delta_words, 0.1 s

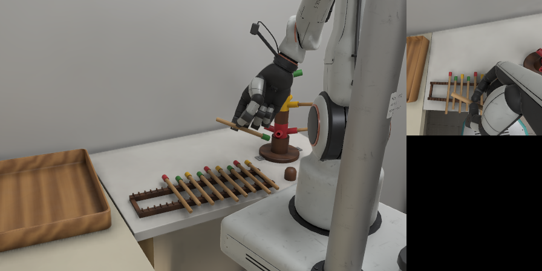R 94 438 1041, -44 61 -66, -22 64 73, 0, tips 25 54 155, 27 78 157, 9 64 90, -14 61 80, -31 59 73. Base. Camera 617, 1 40 92, 100 -2 0

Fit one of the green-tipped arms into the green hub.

R right 23 up 17 away 12 tipnear 7 cw 12 tipright 1t502510495i501491495m500500500r500500500l501500500 B500500500
